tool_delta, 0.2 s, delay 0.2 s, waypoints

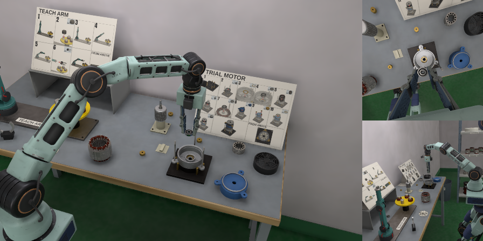R 58 845 1002, 0 100 0, 96 0 -28, 31. Base. Camera 1057, 2 63 78, 100 -3 0

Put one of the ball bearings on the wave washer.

R506510595499501501490
